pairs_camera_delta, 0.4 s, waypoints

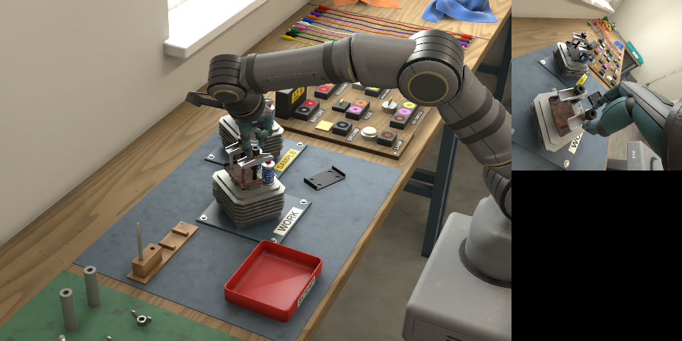R -1 -42 1380, -2 83 55, 53 -46 71, 15, tips 13 20 104, 12 59 106, 5 36 62. Base. Camera 887, 2 -83 -55

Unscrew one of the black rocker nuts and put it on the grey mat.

position x=+0 y=+0 z=+0 rotation rx=+0.1 ry=-0.9 rz=-0.6 grip=-7 thumb thumb_x=+0 thumb_y=+4 thumb_z=+0 index index_x=+1 index_y=-7 index_z=+0 middle middle_x=+0 middle_y=+0 middle_z=+0 | base forward=+0 left=+0 turn_left=+0.0
